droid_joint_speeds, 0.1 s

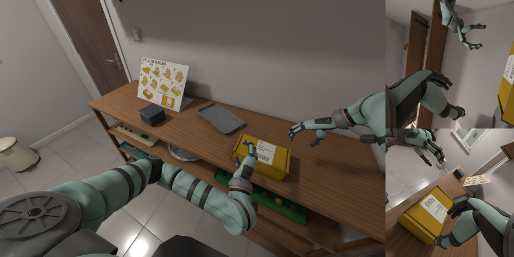R joints 62 39 -22 66 118 -109 -18, 583 -201 1031, 0 0 -100, 21 98 0, 53, tips 12 6 104, 18 72 105, 3 72 106. L joints 53 18 -80 110 79 130 -169, 454 -3 1026, 87 34 -36, -47 32 -83, 52, tips 12 -7 105, 18 -72 105, 3 -72 105. Torso joints 293. Base. Head 23 39. Camera 113 32 1427, 67 30 -68, 38 -92 -3

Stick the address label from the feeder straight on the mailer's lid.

done
